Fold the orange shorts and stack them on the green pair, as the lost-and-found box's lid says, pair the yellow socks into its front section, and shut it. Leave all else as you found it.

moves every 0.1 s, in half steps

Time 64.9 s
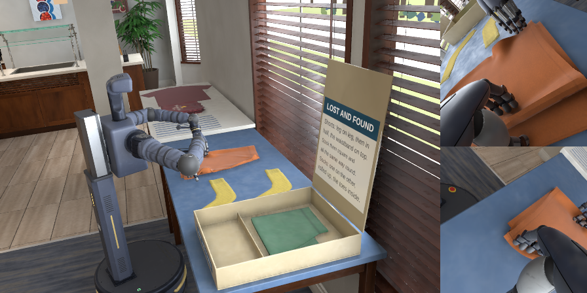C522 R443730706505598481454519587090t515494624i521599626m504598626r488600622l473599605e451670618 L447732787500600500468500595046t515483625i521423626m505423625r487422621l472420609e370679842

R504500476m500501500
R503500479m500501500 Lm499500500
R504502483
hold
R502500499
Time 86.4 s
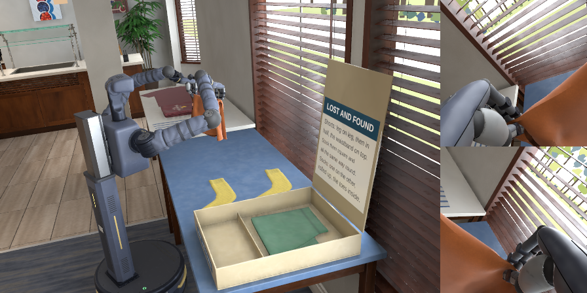C522 R480648791507597521560479577001t516535624i521551626m504552625r487548622l473549610e476645690 L445648826521598507423521440001t514465624i522450626m503448624r487452622l473451610e344626835

R498498501 B500500558
R497498502 B500500564
L497498499500498500500 B500500569
B500500572
Ri496474486 L497498499 B500500575
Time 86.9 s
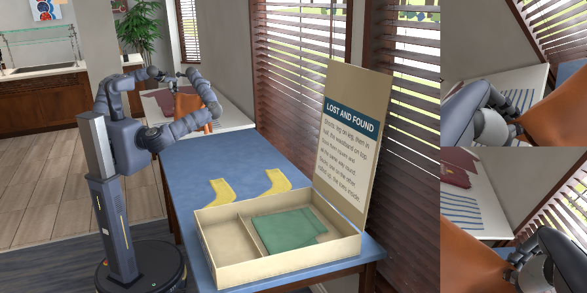C522 R455648823501597522538479590001t516535624i521551626m504552625r487548622l473549610e478645723 L413648847518598512442521422001t513465624i522450626m503448624r487452622l473451610e314626830

B500500578
B500500580
B500500581
Rm501488494 B500500582
R499498498 B500500581
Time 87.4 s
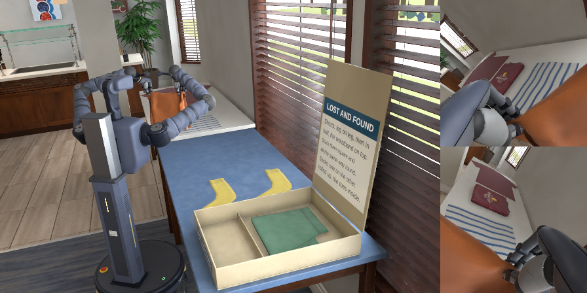C522 R416648851495597522508479597001t516535624i522551626m502551625r487548622l473549610e469645762 L368649861514598517469521407001t513465624i522450626m503448624r487452622l473451610e280626814

B500500580
B500500578
B500500576
B500500572
B500500568
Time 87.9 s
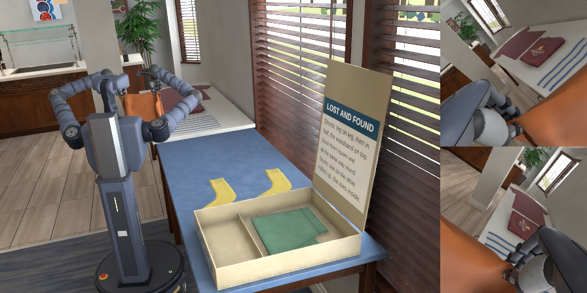C522 R373648866489597519480479596000t516535624i522551626m501551625r487547622l473549610e449645796 L325649861508598520497521402001t512465624i522450626m503448625r487451622l473451610e253626790

B500500563
B500500558
R503498498 B500500552
B500500546
B500500539
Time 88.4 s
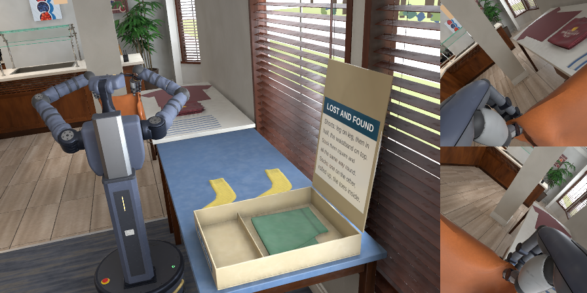C522 R342648868485597517461479589000t517536624i522551626m501551625r487547622l473549610e429645816 L295648853504598522517521404001t512465624i522450626m503448625r487451622l473451610e239626768

L503498501 B500500531
B500500524
R504500500 L504500500t509458477i496525487 B500500516
R504500500 B500500508
B498500502
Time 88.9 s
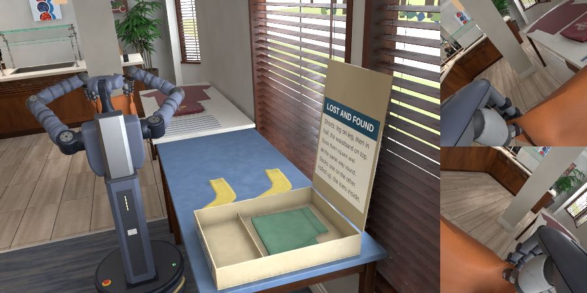C522 R332648867484597516455479587000t517536624i522552626m501551625r487547622l473549610e421645822 L286649850502598522523521405001t511465624i522451625m503447625r487451622l473451610e235626759

Lt509457477m502511495 B493500500
B485500499
R501496494500500500500 B476500499
B468500499
R503494493 B462500499
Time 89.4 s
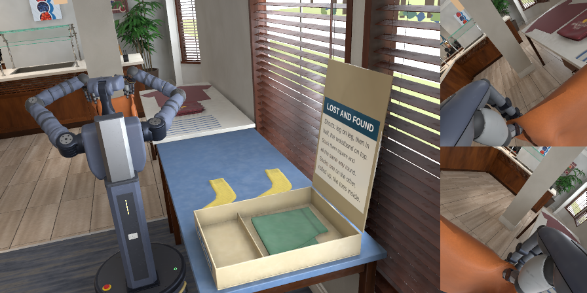C522 R336649855484598515455479587000t517536624i522552626m501551625r487547622l473549610e424645812 L290649838502598522523521405001t511464624i522451625m504447625r487451622l473451610e238626750

B455500499
B449500499
B444500499
B439500499
B435500499
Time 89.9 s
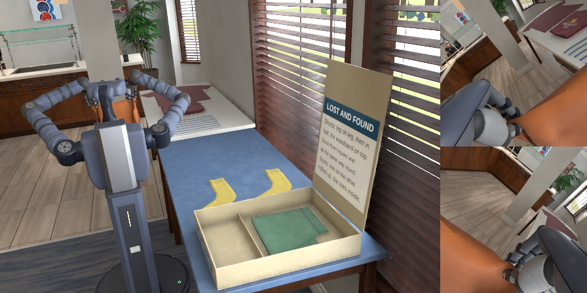C522 R346649826484598515455479587000t517536624i522552626m501551625r487547622l473549610e433645784 L300649809502598522523521405001t511464624i522451625m504447625r487451622l473451610e247626723

B433500499
B432500499
B431500499
B430500499
B431500499
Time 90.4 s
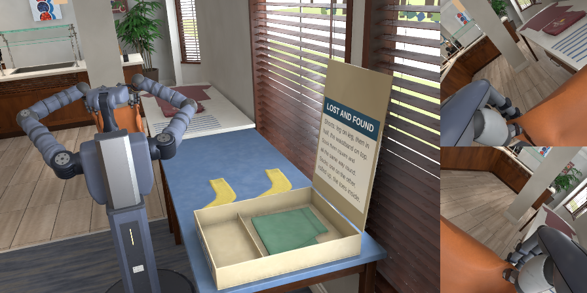C522 R357648790484597515456479587000t517536624i522552626m501551625r487547622l473549610e444645748 L311649773502598522522521405001t511464624i522451625m504447625r487451622l473451610e258626687

B434500499
B438500499
L499500503500502500500 B441500499
B446500499
B452500499
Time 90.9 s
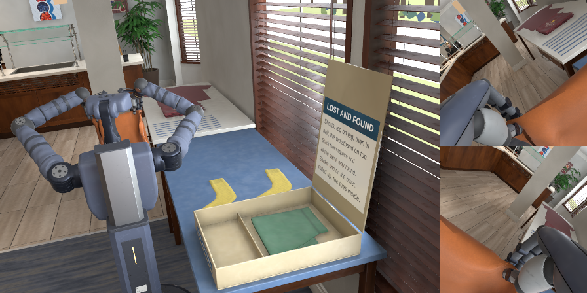C522 R368648758484597516456479587000t517536624i522552626m501551625r487547622l473549610e455645715 L322648741502598522521521405001t511464624i522451625m504447625r487451622l473451610e268626654

B458500499
B464500499
B472500499
B480500500
B488500500
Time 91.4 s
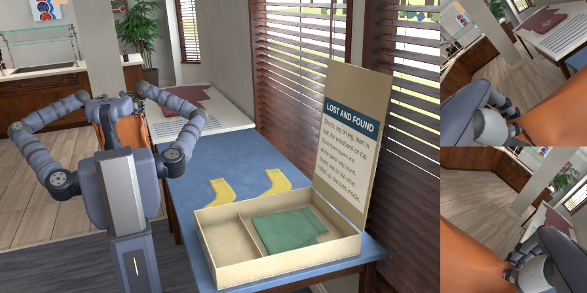C522 R373648742484597516456479587000t517536624i522552626m501551625r487547622l473549610e460645697 L327648726503597522521521405001t511464624i522451625m504447625r487451622l473451610e273626637

hold
B500500497
B500500492
B500500485
B500500479
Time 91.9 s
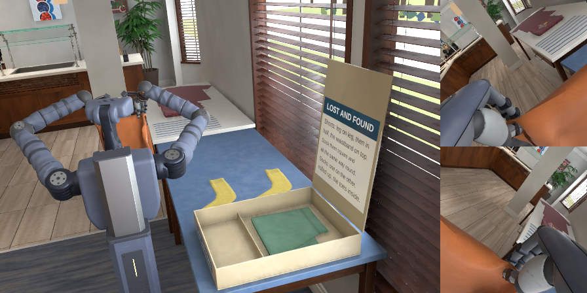C522 R377648743485598516459479589000t517536624i522552626m501551625r487547622l473549610e463645694 L331649728503598522518521404001t512464624i522451625m504447625r487451622l473451610e275626639

R505498497 B500500473
B500500468
L503500501 B500500462
B500500457
B500500453
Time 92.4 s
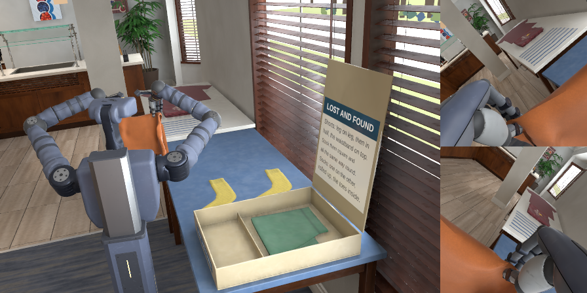C522 R400648742487598518472479594000t516536624i522551626m501551625r487547622l473549610e477645683 L352649734506598521504521402001t512464624i522451625m504447625r487451622l473451610e283626653

B500500448
R502498499 B500500443
B500500439
L502498499 B500500436
B500500432
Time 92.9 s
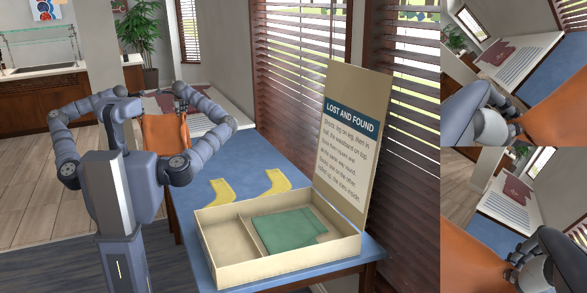C522 R435648735491598520494479598000t516536624i522551626m501551625r487547622l473549610e495645660 L386649738511598519482521404001t512464624i522450625m504447625r487452622l473451610e300626674

B500500428
R502498499500502500500 L501498497 B500500425
B500500423
R501498497 B500500421
B500500419
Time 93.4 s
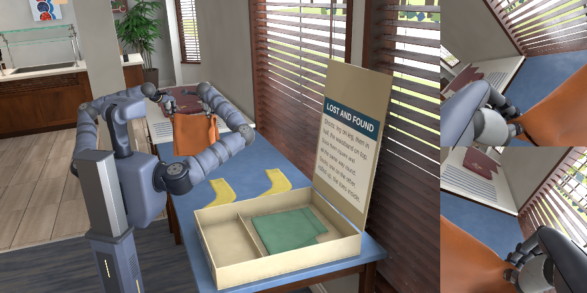C522 R476649714498598522524479595000t515536624i522551626m501551625r487547622l473549610e511645626 L430649731516598515454521414001t513464624i522450626m504447625r487452622l473451610e328626695

B500500418
B500500417
B500500416
L499498498 B500500415
B500500416
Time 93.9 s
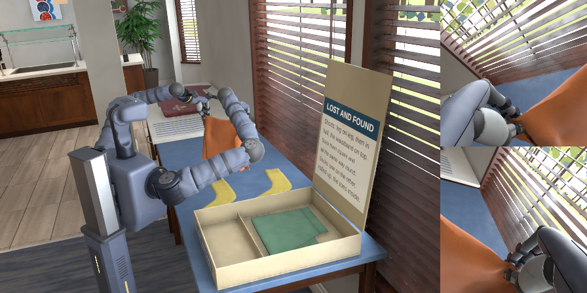C522 R511648678505598522553479582000t515536624i522551626m501551625r487547622l473549610e517645584 L473649710520598509429521433001t513464624i522450626m504447625r487452622l473451610e365626708

B500500417
Rt506539479 B500500418
B500500419
B500500421
B500500423
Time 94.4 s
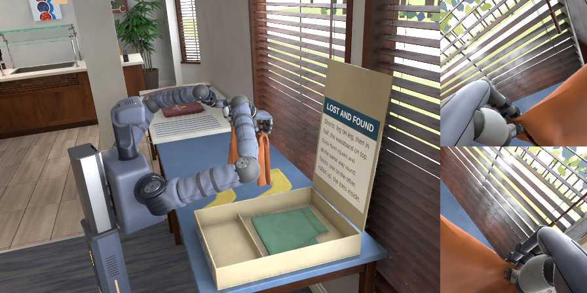C522 R532648635511598519575479562000t515537624i522551626m501551625r487547622l473549610e509645543 L506649677522598502412521458001t514464624i522450626m504447625r487452622l473451610e403626708

B500500426
B500500430
B500500433
Rm504488493 B500500437
L498498501 B500500441
